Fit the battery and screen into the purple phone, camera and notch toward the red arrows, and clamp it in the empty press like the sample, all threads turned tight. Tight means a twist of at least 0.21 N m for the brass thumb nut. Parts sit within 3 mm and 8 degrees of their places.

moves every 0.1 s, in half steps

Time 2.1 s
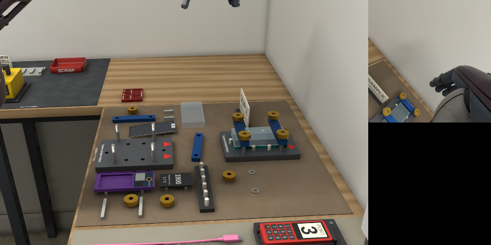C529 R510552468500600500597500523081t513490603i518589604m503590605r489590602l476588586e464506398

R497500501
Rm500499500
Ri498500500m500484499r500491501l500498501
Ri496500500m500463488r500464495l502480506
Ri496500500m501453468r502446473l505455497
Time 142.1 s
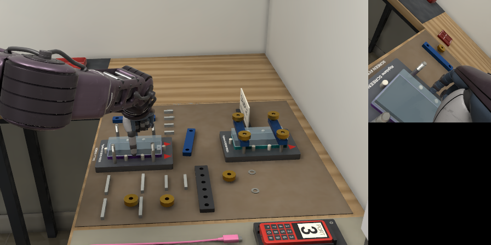C529 R469625454500600499494501600042t513502605i513577606m505537553r492534547l482535543e451558374

Ri500501500m500500505l500499503
R499486502500502500500t500511500i500489500m500500509r500499508l500498507
R501464503500504500500t500511500
R506444505500512500500t500510500i500490500m500500504
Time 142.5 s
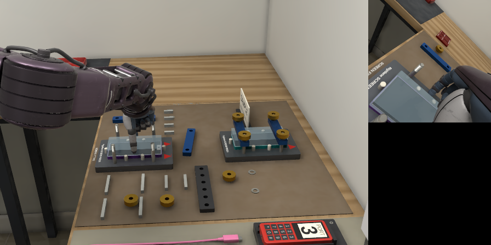C529 R469623455500600499495501600033t513507605i513570606m505537561r492534554l482533549e451557374

R512438508500524500500t500501500i500498500
R519450511500536500500t500507499i500492499m500500498r500500499l501500499
R523464513500542500500t500501500i500495500m500499500r500500501l501500500
R525480514500544500500t500503500i500495500m500500501r500500501
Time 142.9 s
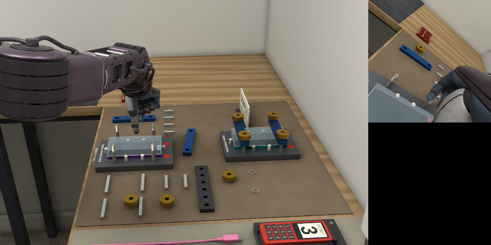C529 R472613456499600499516501599023t513514604i513562605m505537561r492534555l482533550e450553373

R526488514500544500500t500504500r500500501
R525496514500544500500
R525498514500544500500t500505499i500494499m500500499r500500499
R525502514500544500500t500502500i500499500m499500500e511498518
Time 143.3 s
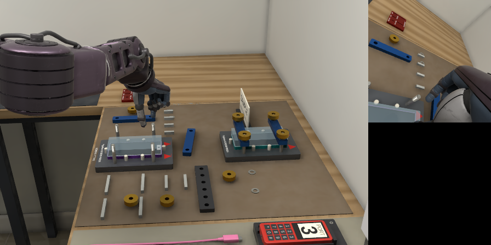C529 R477612458499600499543501590018t513518604i513560605m505537562r492534556l482533550e451552375

R525504514501544498500i500501500e513498519
R525508514501544498500
R523508513500544500500
R523512513500544500500
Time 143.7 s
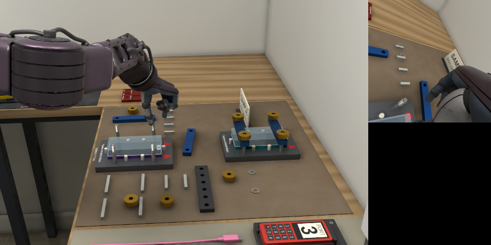C529 R482613460499600500565500576018t513518605i513560605m505537562r492534555l482533550e454553379

R525510514500544500500
R525514514500544500500
R525514514500544500500
R524516511499542497500
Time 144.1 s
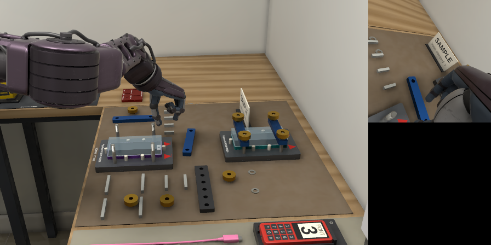C529 R487615463499600500584501554018t513518605i513561605m505537562r492534555l482533550e457556385

R525516512499544497500e517508543
R525518514499544497500
R525516514500542500500
R523518513500542500500
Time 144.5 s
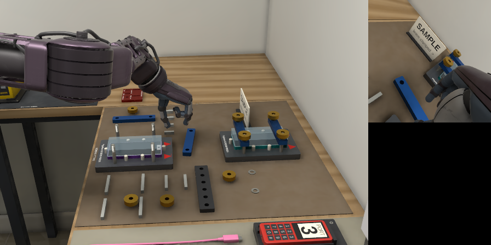C529 R493619465500600500597500525018t513518605i513561605m505537562r492534555l482533550e460558394

R523520513500542500500e513502548
R523524513498542499500e514490560
R523524513498542499500e512490563
R517522510498534499500e508494545
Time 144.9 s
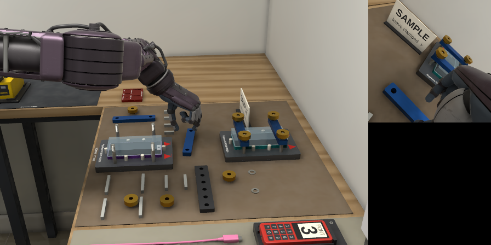C529 R497623467499600500600501501018t513518605i513561605m505537562r492534555l482533550e463557404

R508512506501518498500e504498529
hold
hold
R497500501500500500500
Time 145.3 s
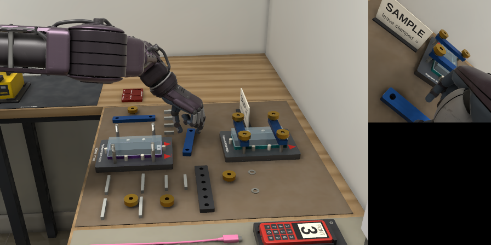C529 R499625468500600500599500489018t513518605i513561605m505537562r492534555l482533550e464557408

R497500501
R497502501
R498512499e501498507
R498524499e501498512
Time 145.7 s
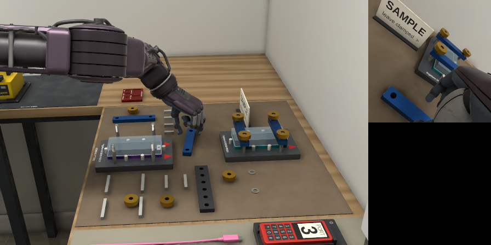C529 R499627468500600500599500489018t513518605i513561605m505537562r492534555l482533550e464557408

R497530501e501502512
R496528500
R497518501
R498506499
